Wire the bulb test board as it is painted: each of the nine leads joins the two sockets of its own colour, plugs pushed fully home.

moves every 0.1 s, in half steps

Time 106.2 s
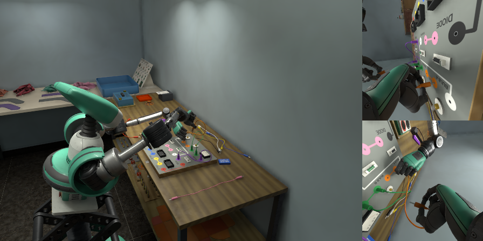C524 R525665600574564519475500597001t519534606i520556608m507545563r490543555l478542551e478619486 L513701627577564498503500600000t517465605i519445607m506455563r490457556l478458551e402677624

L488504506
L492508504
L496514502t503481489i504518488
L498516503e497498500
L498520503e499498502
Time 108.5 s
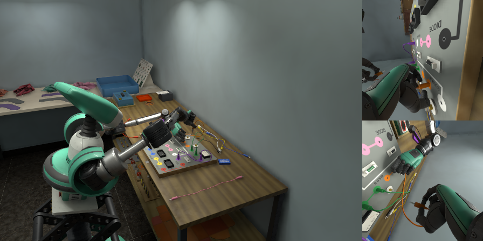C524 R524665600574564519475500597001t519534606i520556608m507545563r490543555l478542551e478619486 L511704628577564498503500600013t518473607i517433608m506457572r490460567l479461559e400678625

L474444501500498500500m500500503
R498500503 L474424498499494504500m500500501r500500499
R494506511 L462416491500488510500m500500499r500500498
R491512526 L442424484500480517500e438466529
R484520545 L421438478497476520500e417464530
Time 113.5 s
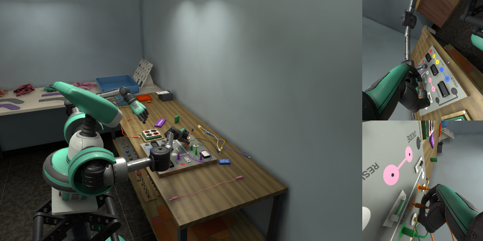C524 R515702617575564520475499597000t517536606i518556609m507545563r490543555l478542551e478660502 L445665614537591520451500587013t517473606i518433608m506456575r490460566l479461560e338642626

R499520494e500524497
R502524494
R502530494
R504526495
R503530492
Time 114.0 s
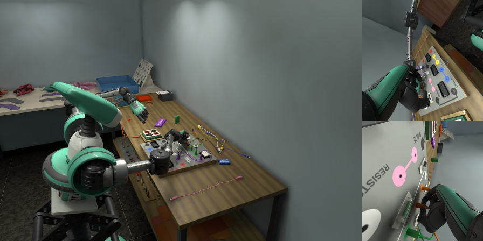C524 R515705617575563521475498597000t516536605i518557609m507545563r490543555l478542551e478663501 L445665614537591521451500587013t517473606i518433608m506456575r490460566l479461560e338642626

R505528494496502502500
hold
hold
hold
hold
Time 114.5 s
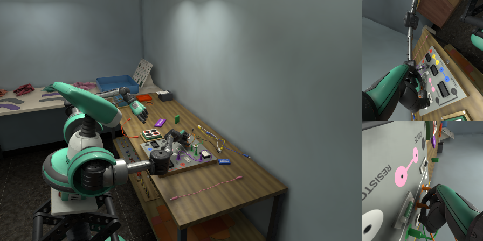C524 R515705617574564520475498597000t514537604i518558609m507545563r490543555l478542551e478664501 L445665614537591520451500587013t517473606i518433608m506456575r490460566l479461560e338642626

hold
hold
hold
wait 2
R500526493
R500526490
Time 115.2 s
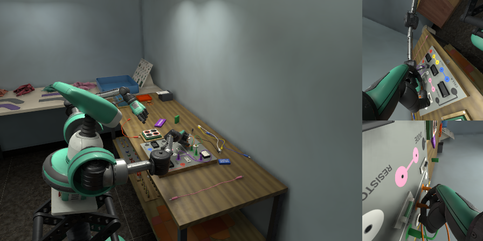C524 R515705617575564520475498597000t514537604i518558610m507545563r490543555l478542551e478664501 L445665614537591520451500587013t517473606i518433608m506456575r490460566l479461560e338642626

R497526488
R495526486 L503500500
R494526488t506517491i505477484
hold
hold
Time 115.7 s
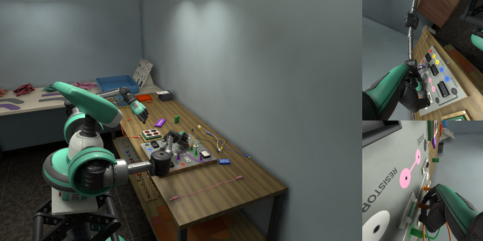C524 R514706616574564520476498597000t514539605i518560611m507545563r490543556l478542551e479664500 L445665614537591520451500587013t517473606i518433608m506456575r490460566l479461560e338642626

hold
hold
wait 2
R499514494t505514491i505478484m500500501r500500501l500500501
R500508497t504505497i502489491m500499505r500500503l500500503
R500504497t503494502i500502496m500498508r500498508l501498506
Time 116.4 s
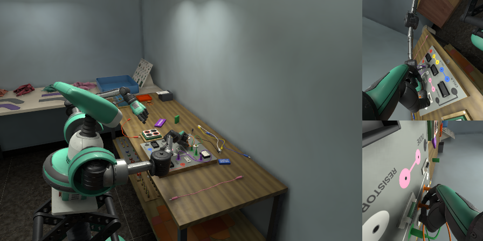C524 R514706616574564519476499597000t515539605i518560611m507544565r490543557l478542552e478664500 L445665614537591520451500587013t517473606i518433608m506456575r490460566l479461560e338642626

R500502497t503490501i500507497m500500506r500498505l501498507
R500498497t501489501i499507498m499500506r500499503l500499503
R498492499t500493501r500500502l500500502
R491484498i500501500m500500503r500500502
R481472496t500499500r500500502
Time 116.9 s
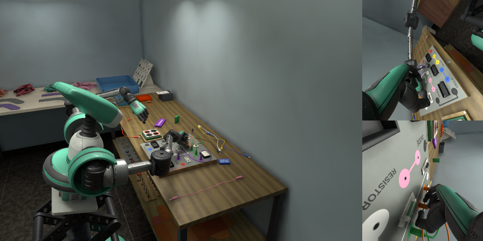C524 R513705615574564519476500597013t517527607i517567607m506543574r490541564l478540558e479664500 L445665614537591520451500587013t517473606i518433608m506456575r490460566l479461560e338642626

R476448495r500500502l501500501
R478426496499498504500
R486404495497498510500r500499501l501499501
R494400488494498521500e506442495
R496416459492496527500
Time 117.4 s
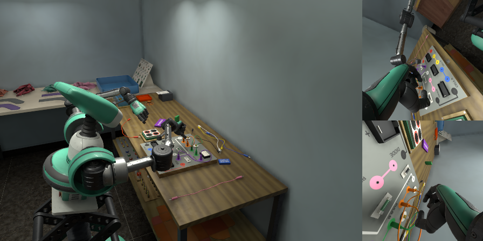C524 R509686614569570518475500597013t517527606i517567608m506544574r490540566l479539560e481654498 L445665614537591520451500587013t517473606i518433608m506456575r490460566l479461560e338642626

R495444426490494533500
R493474402491494536500
R493492392491496536500
R492502391489496534500
R492502391486494535500e520508417
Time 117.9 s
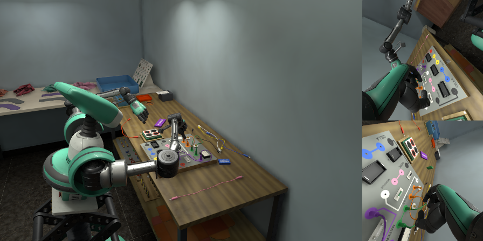C524 R506679590546588515470499595013t517527606i517567608m506544574r490540566l479539560e489653479 L445665614537591520451500587013t517473606i518433608m506456575r490460566l479461560e338642626

R490504390486494535500e514508418
R491504388486496535500e510510420
R493506390486496535500e505516424
R492508391486496535500e500516427
R492516394486494535500e496520429
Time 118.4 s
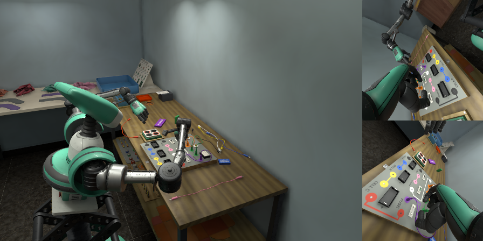C524 R503680562517598507466500594013t517527606i517567608m506544574r490540566l479539560e491655458 L445665614537591520451500587013t517473606i518433608m506456575r490460566l479461560e338642626

R491528396486494535500e493522432
R493538397485496534500
R493542397485496534500
R491544398485496534500
R491546398484496535500
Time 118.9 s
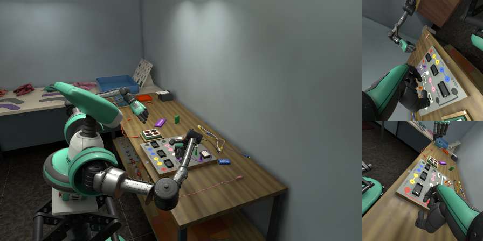C524 R499688536489599496461499592013t517527606i517567608m506544574r490540566l479539560e488661441 L445665614537591520451500587013t517473606i518433608m506456575r490460566l479461560e338642626

R493546400484494535500
R493546400483494532500e477512450
R491548398484496531500e477508450
R490548400485496526500
R492552411489498522500
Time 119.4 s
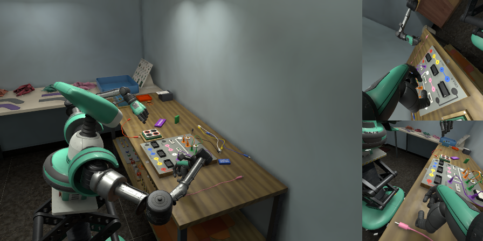C524 R496699510463591483457500590013t517527606i517567608m506544574r490540566l479539560e482665428 L445665614537591520451500587013t517473606i518433608m506456575r490460566l479461560e338642626

R496550429493498512500
R496548455
R497540478
R498524493
hold
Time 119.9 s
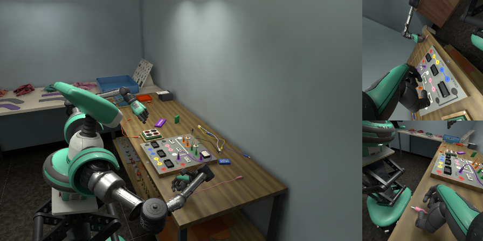C524 R495710499458589480457500590013t517527606i517567608m506544574r490540566l479539560e478667422 L445665614537591520451500587013t517473606i518433608m506456575r490460566l479461560e338642626

hold
R500500500499500502500
hold
hold
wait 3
R501512498
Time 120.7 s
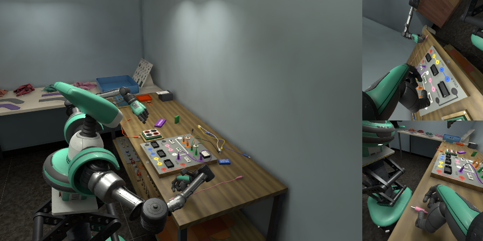C524 R495710499457588479457500590013t517527606i517567608m506544574r490540566l479539560e478668423 L445665614537591520451500587013t517473606i518433608m506456575r490460566l479461560e338642626

R502526497
R502532497501502498500
R501528498
R500522500
R498518499
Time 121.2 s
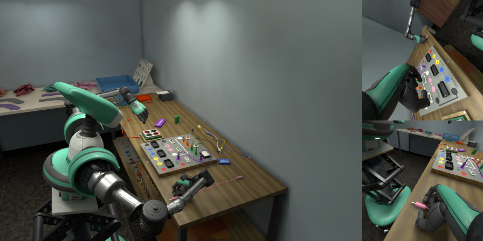C524 R495716499458588480457500591013t517527606i517567608m506544574r490540566l479539560e477670422 L445665614537591520451500587013t517473606i518433608m506456575r490460566l479461560e338642626

R500510500
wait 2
Rt499500501
Rt500502501i500498501
Rt499504501i500496501
Rt499505501
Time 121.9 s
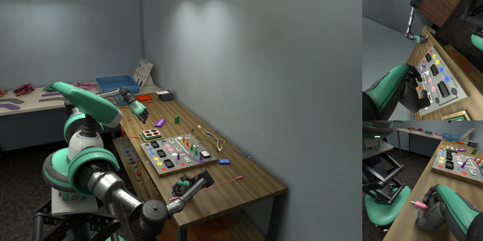C524 R495717499458589481457500590011t518528606i518565608m506544574r490540566l479539560e477670423 L445665614537591520451500587013t517473606i518433608m506456575r490460566l479461560e338642626

Ri500495500
Ri500495500
Rt499502500i500495500
Rt499502500i501495500
Rt499503500i501496500
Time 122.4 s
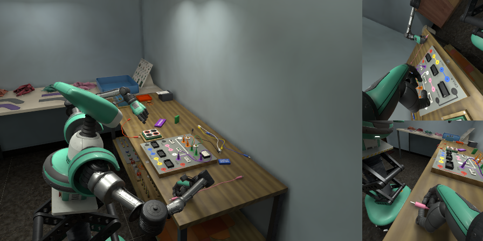C524 R495717499458589481457500591004t519532606i518559607m506544574r490540566l479539560e477670423 L445665614537591520451500587013t517473606i518433608m506456575r490460566l479461560e338642626

Rt499504500i500496500
R498506499t499502499i500498499
Rt500509495i502492495m500500497r500501498l500500498
Rt501516491i503486491r500500497
Rt501517491i503484490m500500497r500500497l501500497
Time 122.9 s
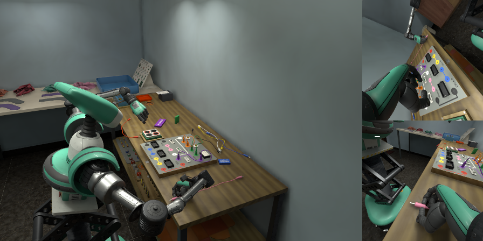C524 R495717499458589480457500591000t519535605i520556607m506544572r490540564l479539558e477670422 L445665614537591520451500587013t517473606i518433608m506456575r490460566l479461560e338642626

Rt501517491m500500497r500500497
Ri503483490m500500497r500500497l501501497 L500500500
Rt502517491m500500497r500500497
Rm500500497r500500497l500500498
Rm500500497r500501497l500500498
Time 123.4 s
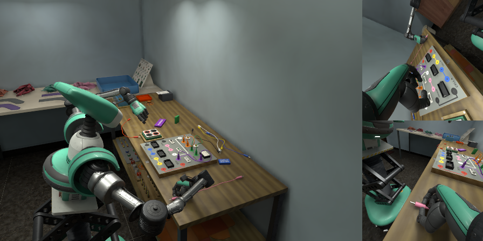C524 R495717499458589481457500590000t518535605i519556607m507544567r490540560l479540554e477670422 L445665614537591520451500587013t517473606i518433608m506456575r490460566l479461560e338642626

Lt499502500i499498500
R501490498m500500497r500501498l500501498 Lt499508500i499492500
R501472498
R503442502503502502500t502516491i503485490m500501498r500501499e502478497
R506422505509504504500t501512494i502489493m500501498r500501499l500501499
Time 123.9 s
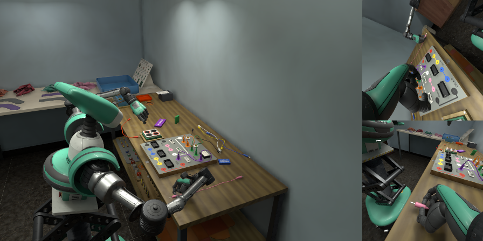C524 R495712499457588481458499591000t518535606i519555607m507544563r490541557l478540552e478668422 L445665614537591520451500587024t516480606i517426608m506456575r490460566l479461560e338642626

R512416507518510509500t501507497i501493496
R517422510526514512500t501508496i501492495r499501499l500501499
R525428514533518512500t502510495i502490494
R529432514533518512500t501508496i502491495r499501499
R531436516534518511500t501510495i502490494r500501500
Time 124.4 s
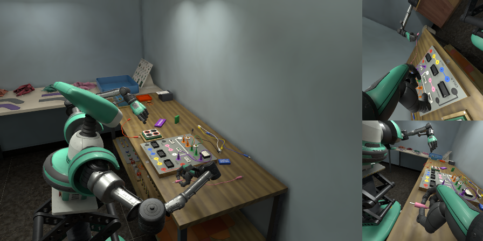C524 R500692503449586507470475592001t518535606i521556608m507545562r490543556l478542551e477665420 L445665614537591520451500587024t516481606i517425608m506456575r490460566l479461560e338642626

R531436518534518511500t501508496i500491495
R531436518536518509500e498498496
R531436518535516506500e498496496
R531438518535518506500t502510495i501491494m500500501e498504499
R530436520535518506500t502511494i502489493e498518503
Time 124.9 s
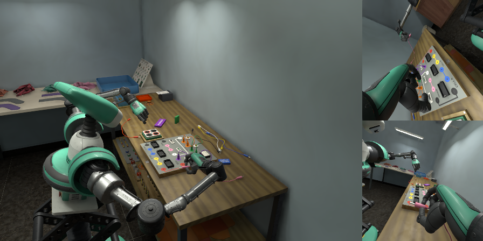C524 R508675509447574540487446583001t518535606i520556608m507545562r490543556l478542551e476666419 L445665614537591520451500587024t516481606i517425608m506456575r490460566l479461560e338642626

R531438518535518504500t502509495i501490494e498530509
R531438518536518502500t502508496i501492495e500536513
R530438517536518502500e500540517
R530436517536516502500t501509496i499490494e500542523
R528434516536516499500i500491495e501544528
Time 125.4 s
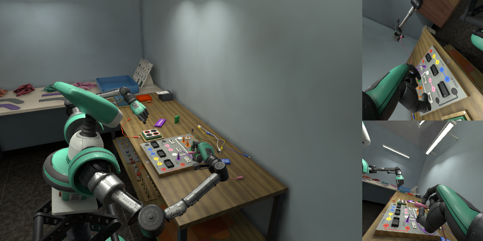C524 R516659514453558567499424565001t519535606i520556607m507545563r490543556l478542551e476674423 L445665614537591520451500587024t516481606i517425608m506456575r490460566l479461560e338642626

R525438516536518499500e500546533
R520442513531516498500t501511494i502489493e499542532
R514450508527514498500t501513493i502488492e500534530
R508460506520510497500t502515492i502486490e499528524
R505466504514506498500e500518520
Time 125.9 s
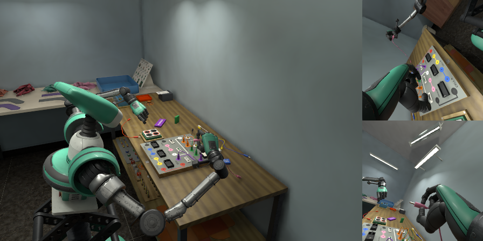C524 R522643518465537586505409541000t518535606i521556607m507545563r490543556l478542551e476684431 L445665614537591520451500587024t516481606i517425608m506456575r490460566l479461560e338642626

R503472502510504500500t502510495i500490494m500501499r500500499e502512517
R503472502508504499500t501507497i501493496e502510514
R500474503506504499500e504508515
R500472500506502499500m500499500e504504515
R500472500e505498514
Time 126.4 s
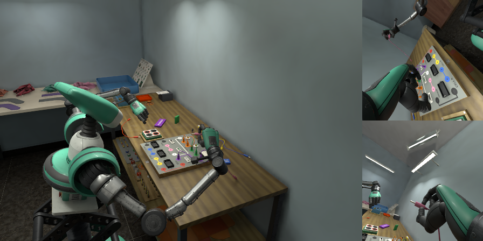C524 R523636519468531589505406534001t519535606i519556607m507546562r490543555l478542551e477686435 L445665614537591520451500587024t516481606i517425608m506456575r490460566l479461560e338642626

R500472500e508496513
R500472500e509496514
R500472500e509496514
R500470500
R500470500 L501498498
